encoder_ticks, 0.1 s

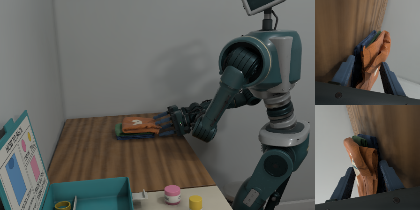R joints 26 27 -51 84 29 -8 -82, 573 -49 41, 75 60 -27, -21 -16 -96, 50. L joints 29 0 -70 76 -47 -92 3, 513 31 43, 86 43 -27, 25 11 96, 50. Torso joints 427. Base. Camera -339 1463 579, 50 -83 -24, -86 -51 -3
2338,2355,1470,3001,2375,1957,1120,50,2373,2047,1251,2910,1508,1004,2086,50,427,0,0,2048

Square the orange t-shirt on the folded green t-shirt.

2349,2345,1464,2986,2376,1959,1121,50,2376,2051,1254,2910,1511,1010,2086,50,427,0,0,2048
